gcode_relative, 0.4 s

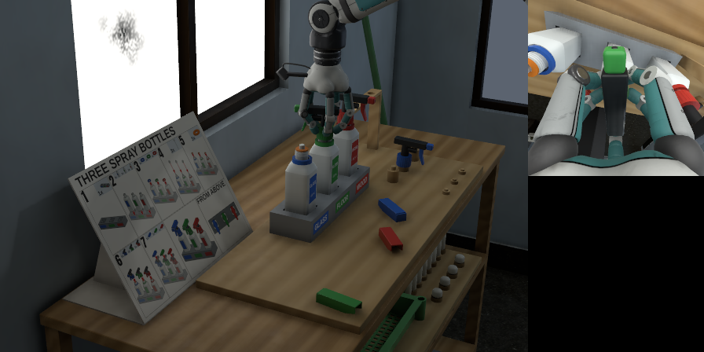R 677 -19 220, 0 0 -100, -61 -79 0, 31, tips 0 -23 146, 21 -8 146, 14 18 146, -15 19 146, -22 -8 145. Base. Camera -51 1645 882, 43 -81 -40, -88 -47 1

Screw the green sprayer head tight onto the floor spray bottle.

G91 G1 X-0.2 Y0.3 Z-0.4 A-0.1 B-0.5 C-39.2 S15.9
M100 (thumb) 0.0 -5.9 2.9
M100 (index) 5.7 -3.4 2.9
M100 (middle) 5.1 4.5 3.0
M100 (ring) -4.6 6.5 4.0
M100 (little) -5.8 -2.4 3.0
